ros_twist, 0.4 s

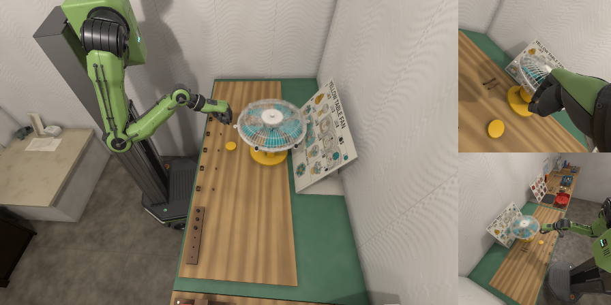R 405 -223 195, 27 -11 -96, 96 -3 27, 0, tips 16 39 125, 16 61 125, 6 45 62, -10 43 56. Base. Camera 362 -919 887, 4 61 -79, 99 -15 -7

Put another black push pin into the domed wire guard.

twist: {linear: {x: 0.157, y: 0.123, z: 0.117}, angular: {x: 0.21, y: 0.32, z: 0.05}}
gripper: {position: 0.000}
thumb: {thumb_x: 0.000, thumb_y: 0.000, thumb_z: 0.000}
index: {index_x: 0.000, index_y: 0.000, index_z: 0.000}
middle: {middle_x: 0.000, middle_y: 0.000, middle_z: 0.000}
ring: {ring_x: 0.000, ring_y: 0.000, ring_z: 0.000}
cmd_vel: {linear: {x: 0.000, y: 0.000}, angular: {z: 0.000}}
